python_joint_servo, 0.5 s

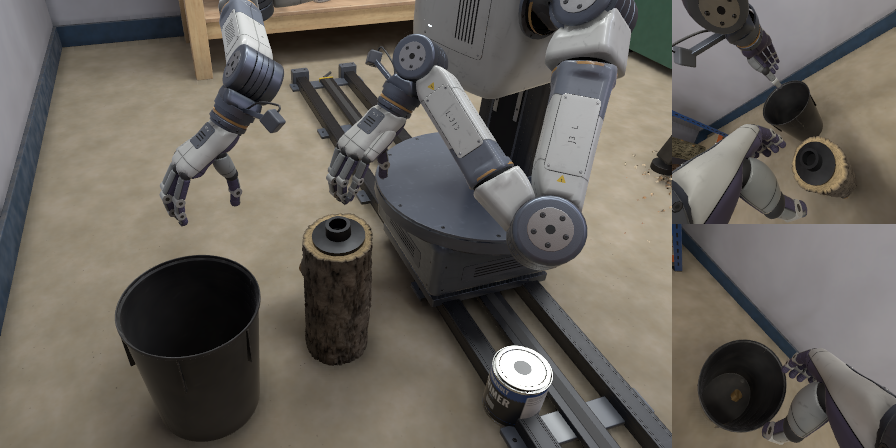R joints 82 14 -93 85 -134 74 -102, 627 19 422, 0 0 -100, 100 0 0, 75, tips 15 2 124, 21 92 126, 3 92 126, -12 92 122, -27 94 108. L joints 37 29 -58 141 21 -115 71, 375 81 423, -7 -2 -100, -100 0 7, 80, tips 15 1 124, 21 -94 126, 4 -95 125, -12 -94 122, -28 -96 107. Torso joints 198. Camera 828 732 941, -42 -67 -61, -85 52 1
right.servo_j([1.428, 0.252, -1.620, 1.481, -2.332, 1.295, -1.781])
right.gripper.move(0.075)
right.move_thumb(0.015, 0.002, 0.124)
right.move_index(0.021, 0.092, 0.126)
right.move_middle(0.003, 0.092, 0.126)
right.move_ring(-0.012, 0.092, 0.122)
right.move_little(-0.027, 0.094, 0.108)
left.servo_j([0.645, 0.511, -1.008, 2.461, 0.370, -2.006, 1.239])
left.gripper.move(0.080)
left.move_thumb(0.015, 0.001, 0.124)
left.move_index(0.021, -0.094, 0.126)
left.move_middle(0.004, -0.095, 0.125)
left.move_ring(-0.012, -0.094, 0.122)
left.move_little(-0.028, -0.096, 0.107)
torso.move(0.198)

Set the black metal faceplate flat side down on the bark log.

finish()
